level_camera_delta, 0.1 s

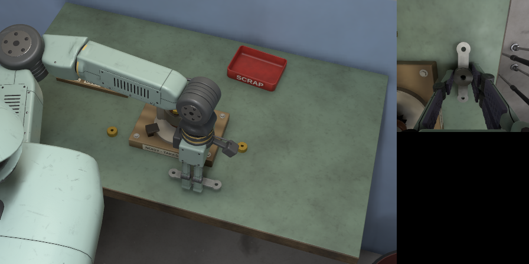R 26 1137 800, 0 100 0, -29 0 -96, 33. Base. Camera 1166, 2 78 63, 100 -3 0

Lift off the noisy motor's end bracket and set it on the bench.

R500509500500500500492 B500500500
